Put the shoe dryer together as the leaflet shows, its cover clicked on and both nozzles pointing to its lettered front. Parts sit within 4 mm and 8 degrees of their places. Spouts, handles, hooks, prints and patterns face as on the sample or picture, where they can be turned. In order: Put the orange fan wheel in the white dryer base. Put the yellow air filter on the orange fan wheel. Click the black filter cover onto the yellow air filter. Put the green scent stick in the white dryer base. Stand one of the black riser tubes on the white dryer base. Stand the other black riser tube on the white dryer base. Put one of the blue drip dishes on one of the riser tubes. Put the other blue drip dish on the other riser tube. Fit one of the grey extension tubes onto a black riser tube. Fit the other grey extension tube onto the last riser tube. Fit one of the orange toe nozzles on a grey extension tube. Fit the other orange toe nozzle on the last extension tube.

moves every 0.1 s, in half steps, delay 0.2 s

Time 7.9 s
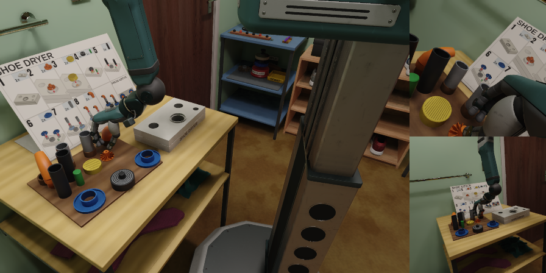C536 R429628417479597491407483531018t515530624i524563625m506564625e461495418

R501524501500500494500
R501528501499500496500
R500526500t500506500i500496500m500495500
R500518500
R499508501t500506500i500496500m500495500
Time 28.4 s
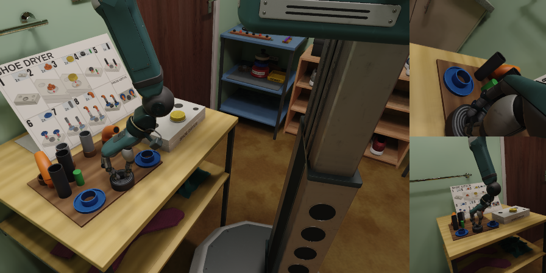C536 R448632390500600500401500488008t516536625i524558626m507561625e460492395

R510462523500508500500m499486494
R520454549500514497500
R535456574500522494500
R544460590500528494500
R545466597500530494500
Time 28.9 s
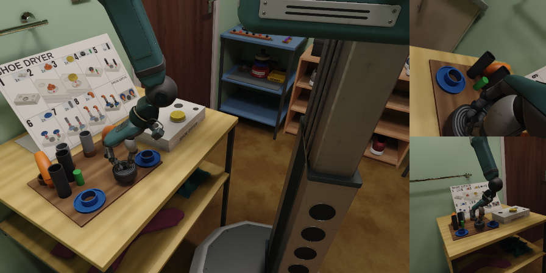C536 R450625395501600500400501494006t515537624i525556626m506560625e459486400

R545470600500532494500
R546474601500536494500
R546474604499538496500
R547476603499538496500
R547478603500536494500
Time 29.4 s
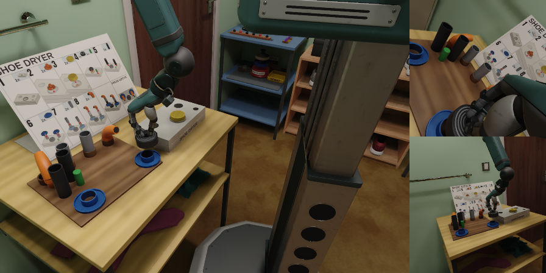C536 R463615423506600498404506527006t515537624i525556626m506560625e463477430

R546482601500536494500
R545486597499536496500
R544494590499532496500
R535504571499524496500
R524510551500518497500
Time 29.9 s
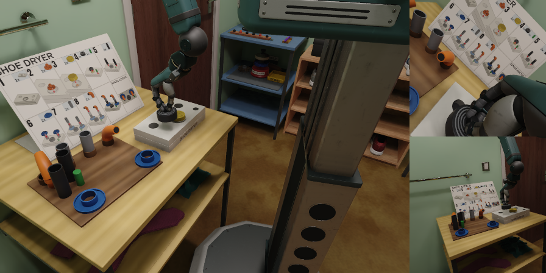C536 R475610448508599493418511557006t515537624i525556626m506560625e477471455

R513512529499510499500
R506512513
R504508504
hold
R501500501501500501500
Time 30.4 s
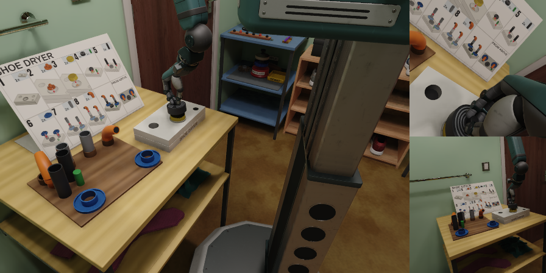C536 R480613457510599491426513566006t515537624i525556626m506560625e481472461

hold
R500500500500500500500
hold
hold
R497508500
R497516500500502503500
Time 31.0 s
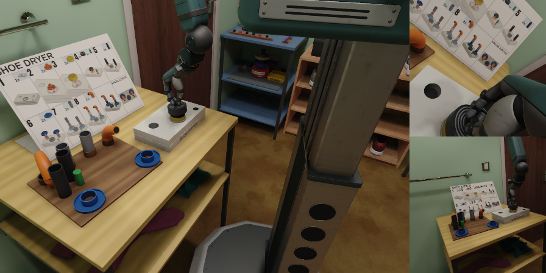C536 R480613457509599492426512566006t515537624i525556626m506560625e481473461

R499522499
R500524500
R501518499
R503510497
R503504497501500501500t504525489i496486494
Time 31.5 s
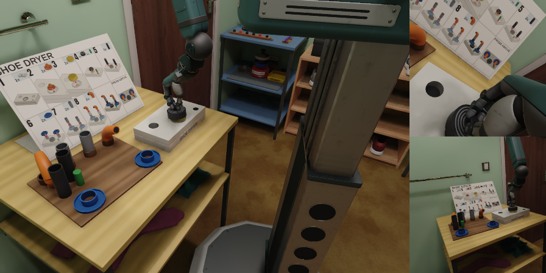C536 R479618457508599492426511566006t515537624i525556626m506560625e481478461

R504504496503500503500
R504504496505500506500
R504504496508500509500
R504504496509500510500
R504504496509500510500
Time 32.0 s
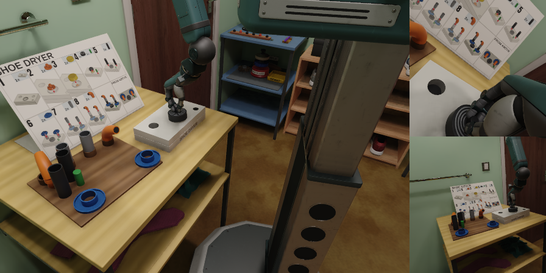C536 R480620457505600495426507567006t515537624i524557626m506559625e481481461

R503506497
R501510499503500503500
R500514500
R499518501
R499522501
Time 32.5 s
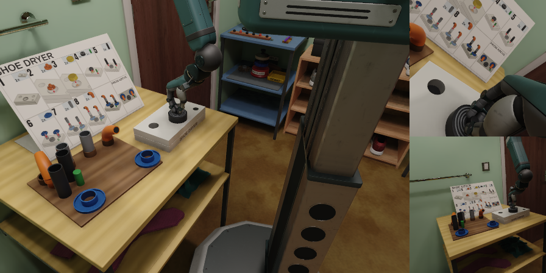C536 R481620456498600501426498567006t515537624i524556625m506559625e481486461

R500524500
hold
hold
R500516500t501513496i499493498m500494498
R500510500t500501500i500500501m500499500
R500502500t500498500i500502500m500502500
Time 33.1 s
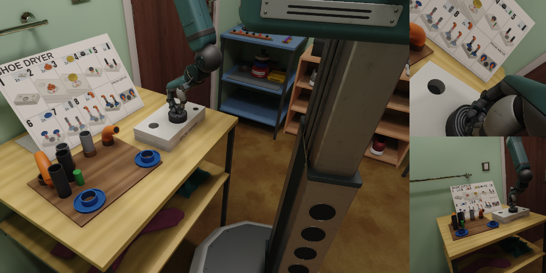C536 R481621456498600500426498567006t515537624i524556625m506559625e481487461

R500496500t500496500i500505500m500504500
Rt500492499i500510499m500509499
Rt500491499i500511499m500509499
R500498500t500494500i500506500m500504500
Rm500500501
